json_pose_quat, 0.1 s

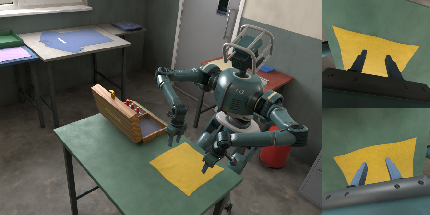R 472 -45 78, 0 0 -100, -100 -1 0, 47. L 474 192 81, -1 -21 -98, 100 0 -1, 48. Base. Camera 1329 676 988, -60 -60 -53, -74 66 10
{"right": {"position": [0.472, -0.045, 0.078], "rotation": [0.000, 0.710, -0.705, 0.001], "gripper": 0.047}, "left": {"position": [0.474, 0.192, 0.081], "rotation": [0.072, 0.701, 0.705, -0.078], "gripper": 0.048}, "base": [0.000, 0.000, 0.000]}

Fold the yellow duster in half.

{"right": {"position": [0.471, -0.044, 0.071], "rotation": [-0.001, 0.710, -0.705, 0.002]}, "left": {"position": [0.475, 0.193, 0.073], "rotation": [0.072, 0.701, 0.705, -0.076]}}
